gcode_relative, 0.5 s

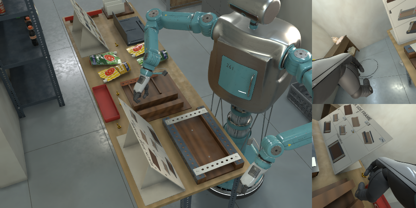R 478 -329 974, 8 2 -100, 99 9 8, 13, tips 18 27 106, 18 67 107, 6 43 75. L 562 335 962, -1 -10 -100, -100 -6 1, 13, tips 17 -27 106, 18 -66 107, 6 -43 74. Base. Camera 1319 607 2178, -51 -50 -70, -68 73 -3

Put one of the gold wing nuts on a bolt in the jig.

T1 G91 G1 X106.5 Y-36.8 Z-68.9 A-0.3 B0.1 C-1.5 S13.4
T2 G91 G1 X0.0 Y0.0 Z0.0 A0.0 B0.0 C0.0 S13.5
